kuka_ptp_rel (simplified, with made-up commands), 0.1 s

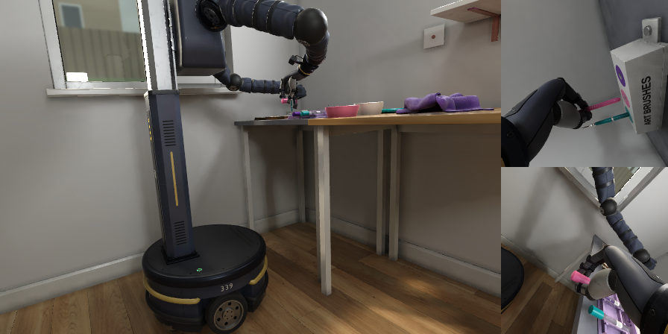R joints 48 54 -65 111 113 -55 -66, 389 -93 869, -5 32 -95, -18 93 32, 15, tips 15 30 125, 24 58 126, 6 60 125, -10 43 56, -22 42 51. L joints 53 22 -55 53 -35 -60 19, 768 382 899, 26 94 -24, -96 23 -14, 0, tips 15 -39 124, 17 -50 125, 7 -44 68, -10 -41 60, -22 -40 55. Torso joints 673. Base. Camera -304 -1181 807, 41 89 -17, 90 -43 -6

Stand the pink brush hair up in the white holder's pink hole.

R: GRIP(0.0)
L: PTP_REL {A1 -0.20, A2 -0.03, A3 -0.04, A4 0.03, A5 -0.17, A6 -0.07, A7 0.21}
